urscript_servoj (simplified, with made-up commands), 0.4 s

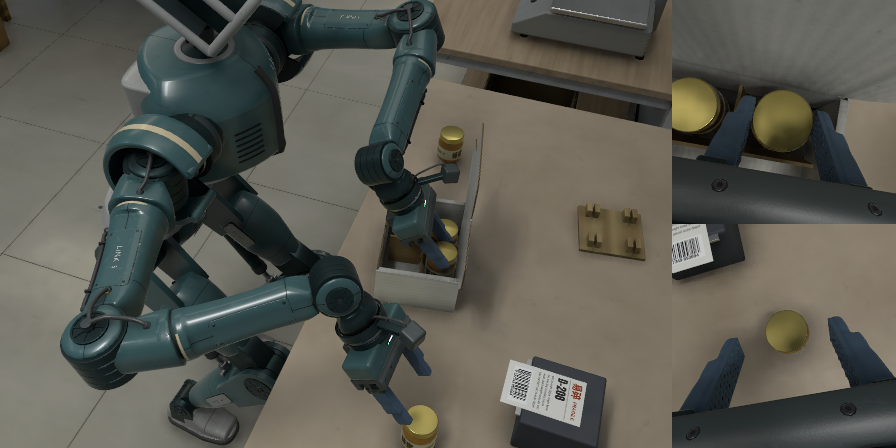R joints 87 76 -74 109 -107 74 38, 516 -387 130, 56 -3 -83, -6 -100 0, 72. L joints 107 -4 -103 89 -107 83 104, 489 -86 97, 56 8 -82, 16 -99 1, 48. Torso joints 246. Base. Camera 584 -908 1001, -23 65 -72, 94 34 1
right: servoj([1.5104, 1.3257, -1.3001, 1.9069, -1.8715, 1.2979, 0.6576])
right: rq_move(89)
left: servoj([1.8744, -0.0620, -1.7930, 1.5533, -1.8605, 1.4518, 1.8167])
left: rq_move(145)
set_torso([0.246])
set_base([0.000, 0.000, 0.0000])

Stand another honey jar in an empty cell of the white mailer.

right: servoj([1.5103, 1.3262, -1.3001, 1.9078, -1.8717, 1.2974, 0.6579])
left: servoj([1.8316, -0.0733, -1.8308, 1.5595, -1.9041, 1.4259, 1.8537])
left: rq_move(168)
set_base([0.000, 0.000, -0.0002])
